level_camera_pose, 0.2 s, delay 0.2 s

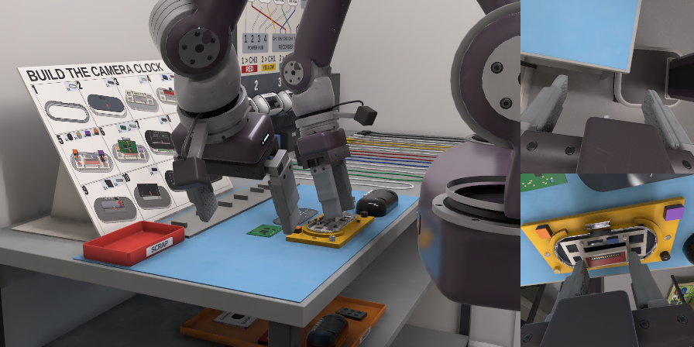R 126 266 1028, 24 96 -16, 44 4 89, 50. L -14 189 708, 22 87 45, 89 1 -45, 94. Base. Camera 1089, 0 20 98, 100 0 0
R532567507524596484544504589050 L496547427522587545589501455094 B500500500

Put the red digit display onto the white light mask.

R531568507524596484545503589045
